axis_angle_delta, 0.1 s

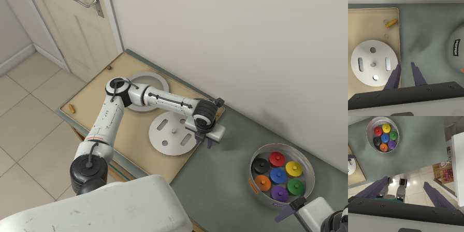R 416 -145 1155, 0 0 -100, 0 -100 0, 128. L 445 282 879, 10 6 -99, 55 -83 0, 36. Base. Camera 155 -80 1808, 22 48 -85, 89 -46 -3

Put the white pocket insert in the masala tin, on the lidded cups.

right position: 0.0 0.0 0.0; rotation: -0.90 -0.42 -0.11 0.1
left position: -2.4 4.8 -1.0; rotation: 0.05 -0.01 1.00 9.0
base: 0.0 0.0 0.0
